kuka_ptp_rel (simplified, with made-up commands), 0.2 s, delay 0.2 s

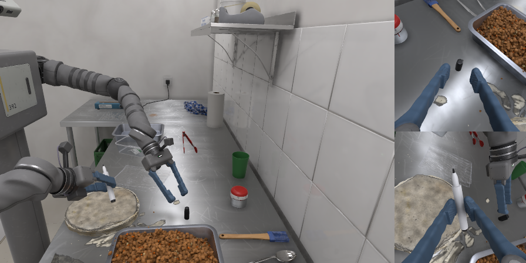R joints 1 49 2 117 -110 81 73, 470 -241 138, 35 77 -54, 85 -2 52, 14. L joints 79 1 -105 66 -136 34 -145, 681 -195 72, 52 -54 -66, -72 -70 0, 40. Camera 716 -901 565, 4 94 -35, 100 -3 3

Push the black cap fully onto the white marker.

R: PTP_REL {A1 0.06, A2 -0.01, A3 -0.07, A4 0.03, A5 -0.06, A6 0.00, A7 0.07}
R: GRIP(0.0)
L: PTP_REL {A1 -1.83, A2 -4.06, A3 -0.17, A4 -8.33, A5 8.50, A6 -2.31, A7 -8.49}
L: GRIP(33.7)
